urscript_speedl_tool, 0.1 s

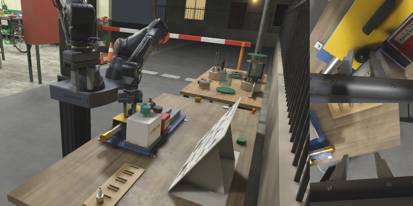R -216 255 792, 0 100 0, -57 0 -82, 48. L -87 480 1106, 0 100 1, 99 0 17, 30. Base. Camera 592, 3 35 94, 100 -7 0

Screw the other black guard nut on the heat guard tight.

speedl(in_tool([0.000, 0.000, 0.000, 0.00, 0.00, 0.00]), a=5) # right
rq_move(144) # right
speedl(in_tool([0.000, 0.000, 0.000, 0.00, 0.00, 0.00]), a=5) # left
rq_move(156) # left
set_base([-0.001, -0.002, -0.01])
